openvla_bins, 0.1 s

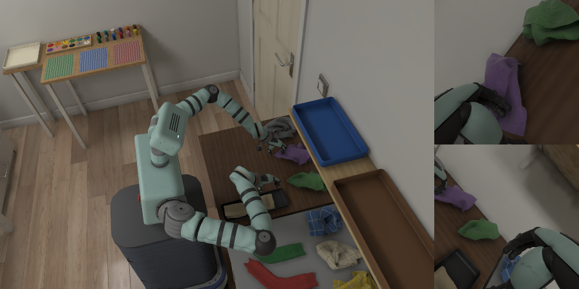R 224 185 1557, 25 58 77, 92 -40 0, 55, tips 13 6 105, 18 73 105, 4 73 105. L 311 43 1867, 11 64 76, -99 10 7, 44, tips 13 -11 104, 17 -68 105, 3 -68 105. Base. Camera 2262, -9 -64 -76

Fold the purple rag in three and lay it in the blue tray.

128 128 128 128 128 128 175 128 128 128 128 128 128 128 128 128 128 129 130 128 128 128 142 128 128 128 128 128 128 128 128 128 128 128 128
